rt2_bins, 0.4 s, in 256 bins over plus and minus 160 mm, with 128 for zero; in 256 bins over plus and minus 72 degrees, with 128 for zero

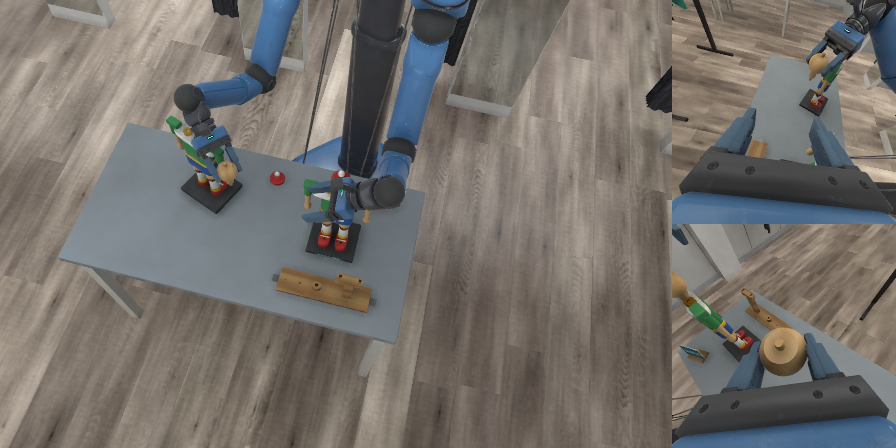R 588 -122 352, 37 71 -60, 89 -46 0, 56. L 593 147 428, 26 -79 -56, -95 -32 0, 75. Base. Camera 1176 459 1637, -42 -17 -89, -47 88 5

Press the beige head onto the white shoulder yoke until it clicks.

0 108 50 157 125 129 86 130 80 56 139 126 127 122 51 128 128 128
